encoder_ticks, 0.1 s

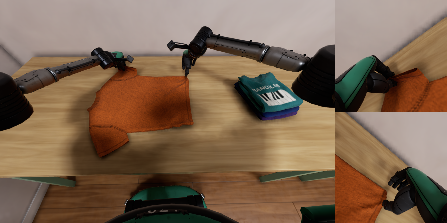R joints 93 30 -94 72 59 -56 53, 687 -138 67, 0 0 -100, 100 -2 0, 40, tips 15 19 124, 21 74 126, 4 74 125, -13 74 122, -28 77 109. L joints 87 26 -97 50 46 -27 54, 780 199 30, 31 -1 -95, -95 2 -31, 0, tips 15 -41 125, 22 -52 126, 5 -50 125, -13 -47 121, -27 -49 109. Torso joints 221. Base. Camera 145 -6 461, 59 -5 -81, -7 -100 1
3110,2395,975,2862,2714,1408,2654,40,15,19,124,21,74,126,4,74,125,-13,74,122,-28,77,109,3034,2345,941,2616,2571,1736,2665,0,15,-41,125,22,-52,126,5,-50,125,-13,-47,121,-27,-49,109,221,0,0,2048

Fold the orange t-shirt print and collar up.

3111,2382,976,2853,2709,1385,2684,40,15,19,124,21,75,126,4,75,125,-13,74,122,-28,77,109,3035,2345,941,2617,2570,1735,2666,1,22,-86,97,18,-23,111,5,-37,118,-13,-47,121,-27,-49,109,221,0,0,2048
